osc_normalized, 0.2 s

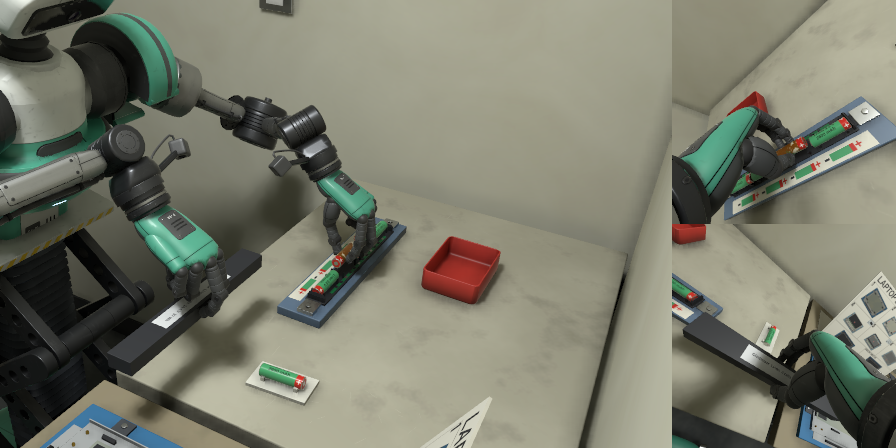R 444 -93 112, -1 0 -100, 100 1 -1, 30, tips 15 22 124, 23 67 126, 6 67 125, -10 43 55, -22 42 51. L 519 214 57, -1 0 -100, -100 -2 1, 11, tips 14 -32 124, 24 -58 126, 6 -59 125, -10 -42 56, -22 -41 51. Base. Camera 927 -680 651, -38 79 -48, 88 46 6

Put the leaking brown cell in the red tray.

[0.000, 0.000, 0.000, 0.000, 0.000, 0.000, 0.69, 0.000, 0.000, 0.000, 0.000, 0.000, 0.000, 0.000, 0.000, 0.000, 0.000, 0.000, 0.000, 0.000, 0.000, 0.000, 0.090, 0.064, 0.126, 0.000, 0.000, -0.034, 0.99, -0.009, 0.038, 0.038, 0.006, -0.020, 0.016, 0.002, -0.022, 0.016, 0.000, 0.000, 0.000, 0.000, 0.000, 0.000, 0.000, 0.000, 0.000]
